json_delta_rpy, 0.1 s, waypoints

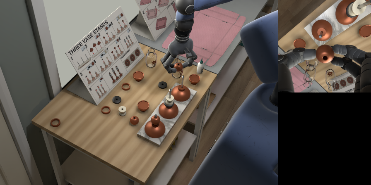R 643 -312 173, 1 0 -100, 37 93 0, 32, tips 0 -29 159, 15 26 160, -15 25 160. Base. Camera -178 660 1399, 50 -45 -74, -66 -75 1

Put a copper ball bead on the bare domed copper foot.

{"arm": {"position": {"x": -6.9, "y": -10.6, "z": 1.4}, "rotation": {"roll": -0.5, "pitch": 0.7, "yaw": 0.5}, "grip": 0.12, "thumb": {"thumb_x": 0.0, "thumb_y": 5.4, "thumb_z": -2.1}, "index": {"index_x": 0.0, "index_y": -5.8, "index_z": -2.0}, "middle": {"middle_x": 0.0, "middle_y": -3.0, "middle_z": -1.3}}}
